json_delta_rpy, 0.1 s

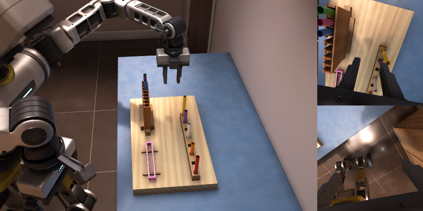R 373 -279 1200, 0 0 -100, 0 -100 0, 110. L 444 370 1031, -1 0 -100, 94 34 -1, 36. Base. Camera 646 -572 1754, -19 72 -66, 97 26 0

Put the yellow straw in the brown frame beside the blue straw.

{"left": {"position": {"x": 15.9, "y": -0.4, "z": -15.8}}}
